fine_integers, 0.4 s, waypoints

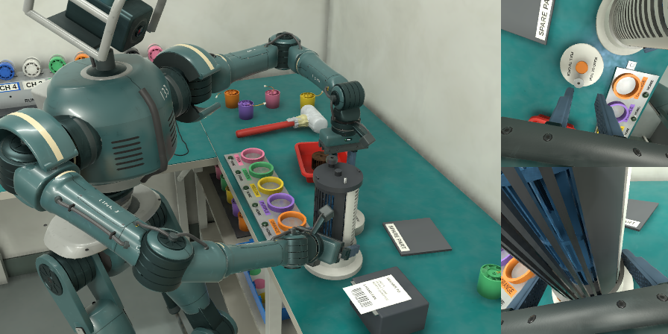R 435 241 62, 0 88 -47, 100 0 0, 107. L 377 387 152, -1 0 -100, -65 -76 1, 33. Base. Camera 867 -685 871, -50 70 -52, 82 57 -2
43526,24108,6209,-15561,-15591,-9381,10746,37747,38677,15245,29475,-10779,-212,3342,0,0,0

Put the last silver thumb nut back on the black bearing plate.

43659,24037,6208,-15588,-15579,-9393,9952,36848,40780,5465,29540,-10899,-176,3342,-1,-3,0
